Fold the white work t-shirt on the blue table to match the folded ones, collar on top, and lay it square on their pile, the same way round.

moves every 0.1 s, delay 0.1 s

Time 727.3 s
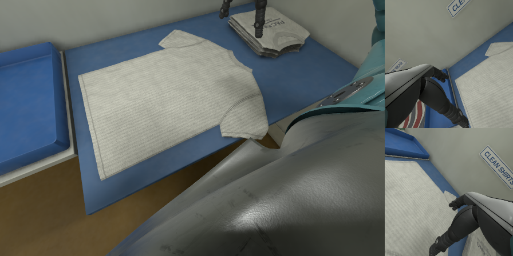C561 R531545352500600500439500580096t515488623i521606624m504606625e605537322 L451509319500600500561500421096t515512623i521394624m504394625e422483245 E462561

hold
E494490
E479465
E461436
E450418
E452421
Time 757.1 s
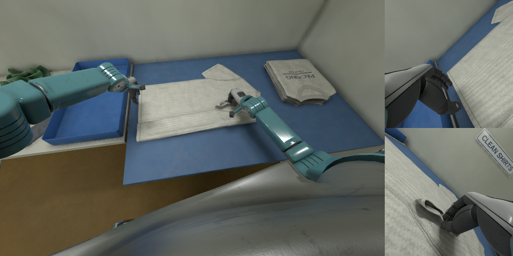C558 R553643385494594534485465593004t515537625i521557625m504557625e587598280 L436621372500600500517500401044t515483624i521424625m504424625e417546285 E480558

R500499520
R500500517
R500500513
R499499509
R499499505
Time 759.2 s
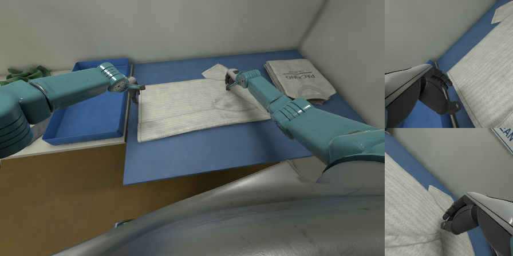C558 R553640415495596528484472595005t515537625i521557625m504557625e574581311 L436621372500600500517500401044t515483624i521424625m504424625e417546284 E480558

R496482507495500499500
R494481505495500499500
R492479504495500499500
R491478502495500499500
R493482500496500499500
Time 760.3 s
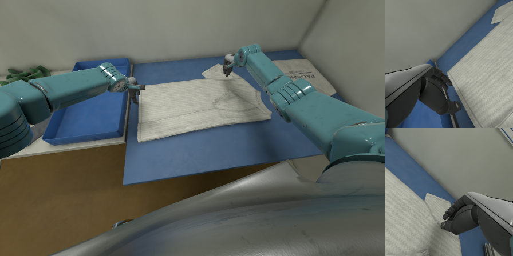C558 R548624419498599514484486598005t515537625i521557625m504557625e570571319 L436621372500600500517500401044t515483624i521424625m504424625e417546285 E480558

R500499500
Re505502501 Le498500501
Re507505501 L500499500e496501501
Re507509501 Le493502501
Re507512501 Le492502501
R500499500e508515501 Le492504502
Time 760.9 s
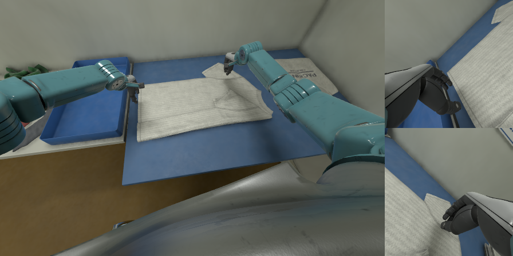C558 R549621418498599514484486598005t515537625i521557625m504557625e573570319 L437618372500600500517500401044t515483624i521424625m504424625e416543284 E480558

Re509516501 Le491504502
Re509517502 L500499500e490505502
Re509518503 Le490506502
Re508519503 Le489506502
R500499500e508519504 Le490507502
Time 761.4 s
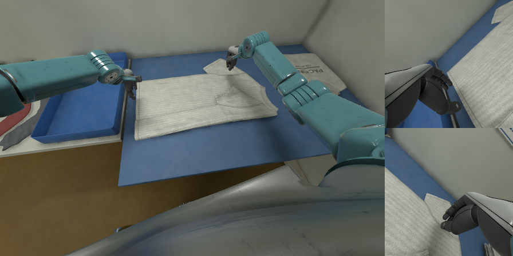C558 R550612416498599514484486598005t515537625i521557625m504557625e578570317 L438609369500600500517500401044t515483624i521424625m504424625e412537282 E480558

Re508518504 Le490507502
Re507518505 Le491508502
Re506518505 Le491508502
R500500500e506517506 Le491509502
Re505516506 Le492509502
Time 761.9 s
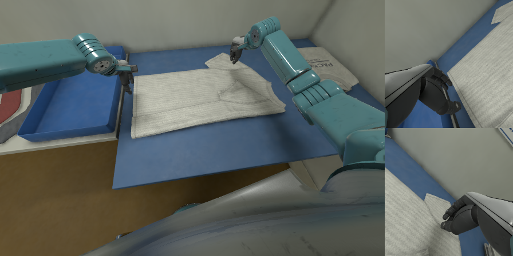C558 R551599411498599514484486598005t515537625i521557625m504557625e584567315 L439596364500600500517500401044t515483624i521424625m504424625e408528279 E480558

Re504515505 Le493508502
Re504513505 L500500500e494507502
R500500500e503512505 Le495507502
Re502511504 L500501500e496507502
R500501500e502509504 Le497505501
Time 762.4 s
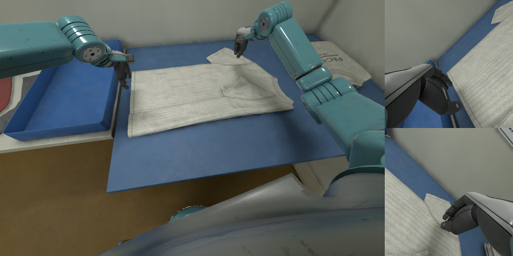C558 R553589407498599514484486598005t515537625i521557625m504557625e587565314 L441586360500600500517500401044t515483624i521424625m504424625e405523276 E480558

R500501500e501506503 L500501500
Re501504502
hold
hold
hold
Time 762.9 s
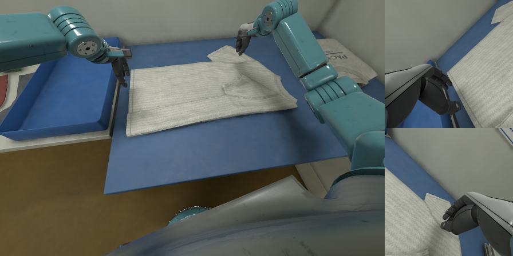C558 R553586405498599514484486598005t515537625i521557625m504557625e589565314 L441583359500600500517500401044t515483624i521424625m504424625e405521275 E480558

hold
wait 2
R500501499 L500501499 B501499500
R499501497 L499501497 B502498500
R499501496 L498501496 B503497501
R499500495 L498500496 B504496501
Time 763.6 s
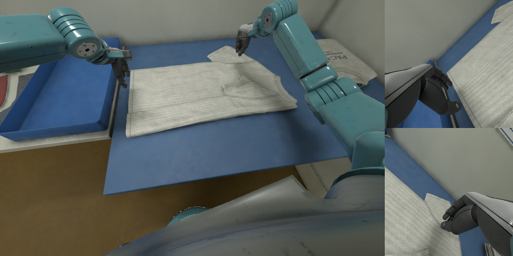C558 R553586405498599514484486598005t515537625i521557625m504557625e589565313 L441583358500600500516500401044t515483624i521424625m504424625e404521274 E480558

R499500493 L498500495 B505495501
R499500492 L498500493 B505494501
R498501491 L497500492500501500500 B506493502
R498500490 L497500491 B507492502
R497500490 L497501491 B508491502
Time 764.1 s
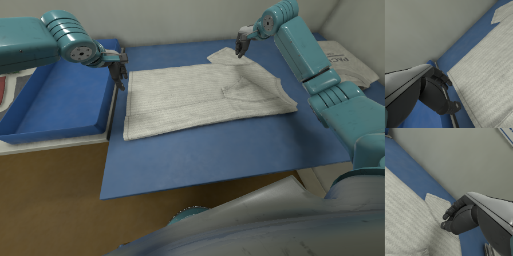C558 R552586401498599514484486598005t515537625i521557625m504557625e591566311 L440583355500600501516501401044t515483624i521424625m504424625e401520272 E480558

R497501489500501501500 L497501491 B509491502
R497500487 L496500489 B509490502
R497500486 L495500488499501500500 B509490502
R497500486 L496500488 B510489503
R496501485499501499500 L496500488 B511489503
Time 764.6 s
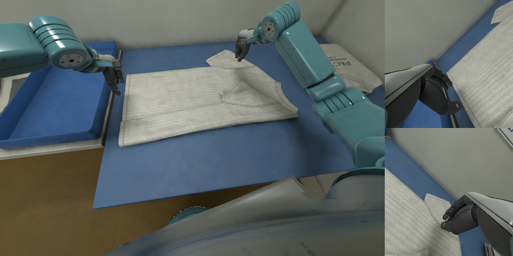C558 R551586394497599514485485598005t515537625i521557625m504557625e594568308 L438583349500600500515500401044t515483624i521424625m504424625e397520269 E480558

R496501486 L495500488 B511488502
R496500485 L495500487500501500500 B511488502
R497499484 L496500487 B511488503
R496500484500501500500 L495500487 B511488503
R495500485 L495500487 B511488503
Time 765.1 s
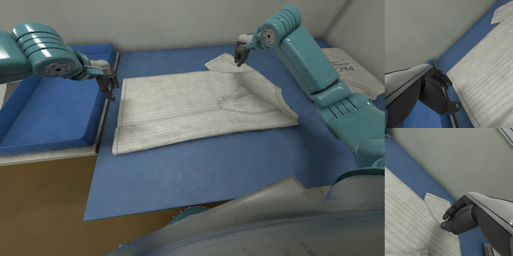C558 R548586385498599514486486598005t515537625i521557625m504557625e597570304 L435583342500600500514500401044t515483624i521424625m504424625e391519263 E480558

R496501485 L495500487500501500500 B511488503
R496500485 L495501487 B510488502
R496501485 L495501487e493495490 B510489502
R497500486500501501500 L496500488e494495491 B510489503
R497500487 L496500489500501500500 B510489503
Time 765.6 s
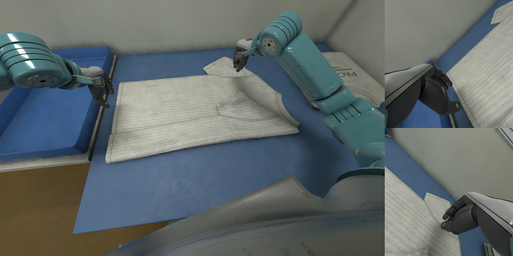C558 R546586377498599514487486598005t515537625i521557625m504557625e599571302 L432583335500600500513500401044t515483624i521424625m504424625e387518258 E480558

R497500487 L496501489 B509490502
R496500488 L496500490 B509491502
R496500489 L496500490 B508492502
R497500490499501499500 L496500492 B507492502
R498500491 L497500492 B506493501
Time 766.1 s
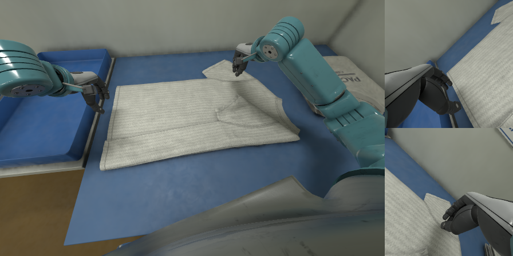C558 R544586371498599514488486598005t515537625i521557625m504557625e601572300 L431583329500600500512500401044t515483624i521424625m504424625e383518253 E480558

R498500492 L497500493500501500500 B506493501
R498500493 L498500494 B505494501
R498500495 L498500496 B504496501
R499500495 L498500496 B503497501
R498500496 L498500497 B502498501
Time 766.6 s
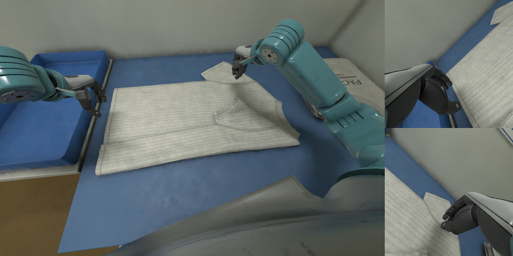C558 R543586367499599514489486598005t515537625i521557625m504557625e602573299 L429583326500600501511501401044t515483624i521424625m504424625e381518250 E480558

B501498500
hold
hold
L500500499
R500500500
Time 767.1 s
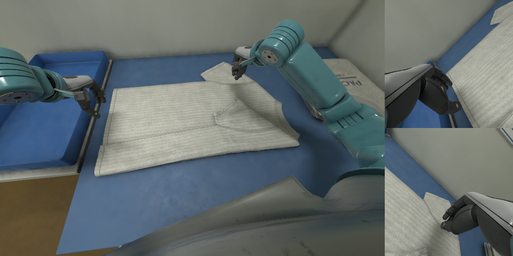C558 R543586366499599514489486598005t515537625i521557625m504557625e602573299 L429583326500600500511500401044t515483624i521424625m504424625e381519250 E480558

L500500500
hold
hold
R499500504500499500500t500499500i500501500m500501500 L499500504
R498500510499498500500t500493500i500506500m500506500 L499501510
R497501516499497500500t500488500i500512500m500512500 L498502516
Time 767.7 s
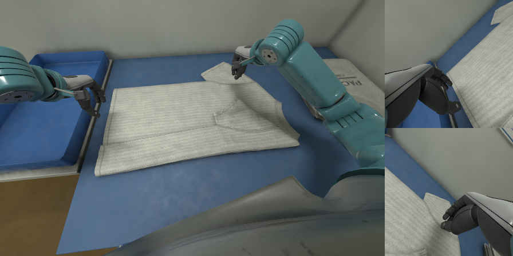C558 R543586368498599513488487598005t515537625i521557625m504557625e602573300 L429583327500600500511500401044t515483624i521424625m504424625e381519250 E480558

R497502521498496500500t500484500i500516500m500515500 L497503521
R496503525498495499500t500485500i500515500m500515500 L496504525
R495504528498494499500 L496505527499500500500
R495505528498494500500m500505500 L496506528
R496505528498494500500 L496508527e513504517
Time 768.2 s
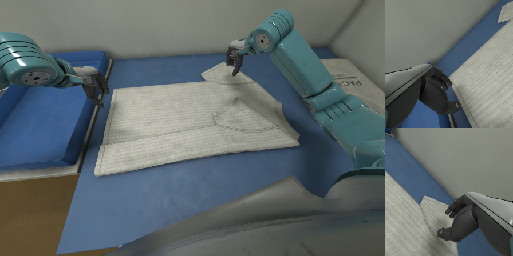C558 R541587380498600509479491597043t515518625i521576625m504576625e596572305 L427585339500600499511499401044t515483624i521424625m504424625e386520257 E480558

R496506527498494500500 L495509527e514504517
R496508527498494499500 L495510526500500500500
R496509526498494499500 L496510526
R496509526499494500500 L496510525500499500500
R495509526498494500500 L496511525
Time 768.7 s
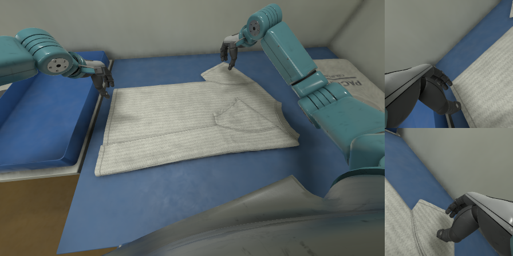C558 R539592395499600504468496595044t515517625i521577625m504577625e587569313 L425591354500600498511498401044t515483624i521424625m504424625e393524266 E480558

R496510525497495499500 L496513524499500500500
R496513524497495498500 L496515523
R496516524498495498500 L496516523499500500500
R497516521498496499500 L497516520
R498514518498497499500 L498515517500500500500
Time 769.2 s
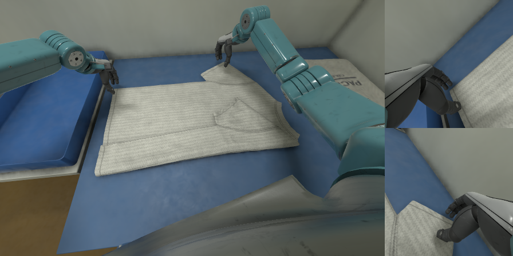C558 R536599408500600499458502591044t515517625i521577625m504577625e574562320 L423598366501600496512496401044t515483624i521424625m504424625e403532275 E480558

R498511513498497499500 L498512513
R498508508499498499500 L498509509
R500505504 L499504504500500500500
L500501501
R500500500
